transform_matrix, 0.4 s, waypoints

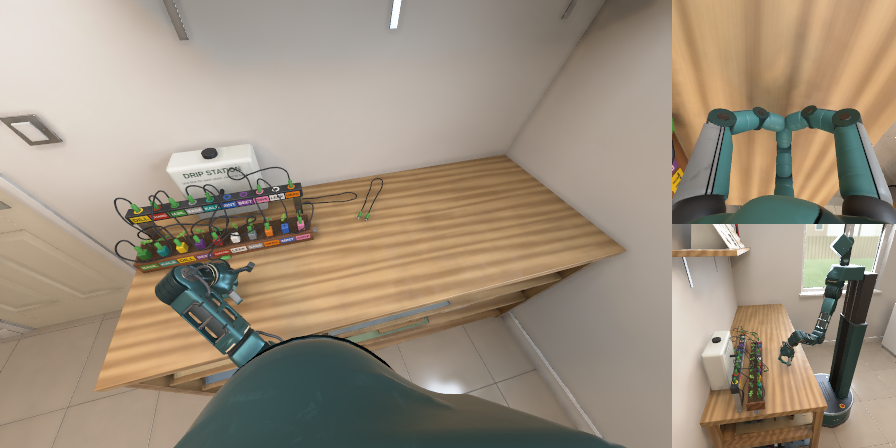R 451 230 25, 1 0 -100, -93 38 -1, 0, tips 0 -8 136, 8 5 135, -7 4 137. Base. Camera 105 -18 709, 62 -15 -77, -24 -97 0
matrix: -0.378 -0.926 0.005 0.451 -0.926 0.378 -0.003 0.230 0.001 -0.006 -1.000 0.025; gripper: 0.000; thumb: 0.000 -0.008 0.136; index: 0.008 0.005 0.135; middle: -0.007 0.004 0.137
base: 0.000 0.000 0.000

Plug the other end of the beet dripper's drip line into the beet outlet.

matrix: -0.376 -0.927 0.001 0.452 -0.927 0.376 -0.005 0.230 0.005 -0.003 -1.000 0.001; thumb: 0.000 -0.007 0.135; index: 0.007 0.004 0.135; middle: -0.004 0.001 0.135
